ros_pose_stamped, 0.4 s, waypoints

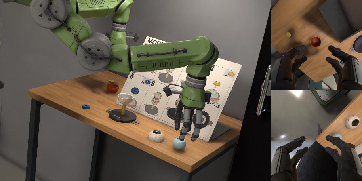R 377 -463 110, -1 0 -100, 58 82 -1, 55, tips 18 -38 147, 18 33 147, -18 33 147, -18 -33 147. L 551 109 124, -1 0 -100, -45 -89 1, 60, tips 18 39 147, 18 -37 147, -18 -37 147, -18 37 147. Base. Camera -632 -1250 667, 66 67 -33, 74 -66 14
right_pose: {position: {x: 0.3766, y: -0.4628, z: 0.1103}, orientation: {x: -0.304, y: -0.953, z: 0.002, w: 0.006}}
right_gripper: {position: 0.0548}
right_thumb: {thumb_x: 0.0184, thumb_y: -0.0379, thumb_z: 0.1471}
right_index: {index_x: 0.0184, index_y: 0.0329, index_z: 0.1471}
right_middle: {middle_x: -0.0184, middle_y: 0.0329, middle_z: 0.1471}
right_ring: {ring_x: -0.0184, ring_y: -0.0330, ring_z: 0.1471}
left_pose: {position: {x: 0.5508, y: 0.1089, z: 0.1241}, orientation: {x: 0.972, y: -0.233, z: -0.003, w: 0.002}}
left_gripper: {position: 0.0599}
left_thumb: {thumb_x: 0.0184, thumb_y: 0.0393, thumb_z: 0.1470}
left_index: {index_x: 0.0184, index_y: -0.0366, index_z: 0.1467}
left_middle: {middle_x: -0.0184, middle_y: -0.0366, middle_z: 0.1467}
left_ring: {ring_x: -0.0184, ring_y: 0.0366, ring_z: 0.1467}
base: {forward: 0.0000, left: 0.0000, turn_left: 0.000}

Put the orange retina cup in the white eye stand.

right_pose: {position: {x: 0.4398, y: -0.3863, z: 0.0922}, orientation: {x: -0.421, y: -0.907, z: -0.001, w: 0.002}}
right_gripper: {position: 0.0467}
right_thumb: {thumb_x: 0.0184, thumb_y: -0.0313, thumb_z: 0.1472}
right_index: {index_x: 0.0184, index_y: 0.0309, index_z: 0.1469}
right_middle: {middle_x: -0.0184, middle_y: 0.0309, middle_z: 0.1469}
right_ring: {ring_x: -0.0184, ring_y: -0.0309, ring_z: 0.1469}
left_pose: {position: {x: 0.5571, y: 0.1126, z: 0.0958}, orientation: {x: 0.967, y: -0.256, z: 0.000, w: 0.000}}
left_gripper: {position: 0.0582}
left_thumb: {thumb_x: 0.0184, thumb_y: 0.0373, thumb_z: 0.1467}
left_index: {index_x: 0.0184, index_y: -0.0370, index_z: 0.1467}
left_middle: {middle_x: -0.0184, middle_y: -0.0370, middle_z: 0.1467}
left_ring: {ring_x: -0.0184, ring_y: 0.0370, ring_z: 0.1467}
base: {forward: 0.0001, left: -0.0001, turn_left: 0.000}
